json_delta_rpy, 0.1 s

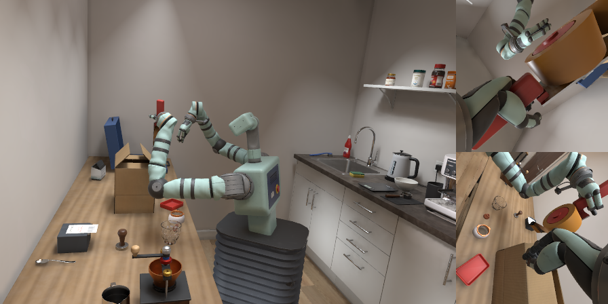R 506 -81 388, 21 -1 -98, 7 100 0, 0, tips 8 37 101, 18 39 104, 2 43 106. L 569 110 525, 98 -18 -2, 17 97 -17, 0, tips 7 -23 102, 17 -25 68, 4 -25 66. Base. Camera -334 1484 733, 33 -92 -21, -93 -36 9

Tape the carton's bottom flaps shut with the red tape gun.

{"left": {"grip": 0.01, "thumb": {"thumb_x": -8.3, "thumb_y": 5.9, "thumb_z": 0.0}, "index": {"index_x": -0.6, "index_y": -2.2, "index_z": -1.2}, "middle": {"middle_x": 0.3, "middle_y": -2.0, "middle_z": -2.9}}}
